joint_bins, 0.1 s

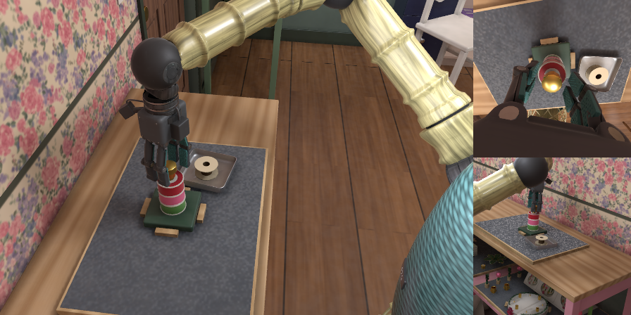R joints 128 26 68 98 -56 -82 -105, 701 -1 158, 0 1 -100, -21 -98 -1, 56. Torso joints 417. Camera 380 549 730, 23 -72 -66, -95 -32 2

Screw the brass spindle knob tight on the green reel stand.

128 128 129 128 127 128 118 53 128
